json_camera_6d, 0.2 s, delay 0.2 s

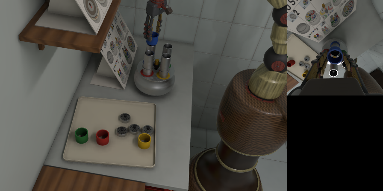R 46 -308 1571, -9 72 69, 72 -43 55, 55. Camera 1168, 9 -72 -69
{"arm": {"position": [0.046, -0.308, 1.571], "rotation": [-0.690, -0.546, 0.475, 0.718, -0.431, 0.547], "gripper": 0.055}}

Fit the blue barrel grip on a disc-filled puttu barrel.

{"arm": {"position": [0.045, -0.304, 1.576], "rotation": [-0.689, -0.551, 0.471, 0.718, -0.432, 0.545], "gripper": 0.047}}
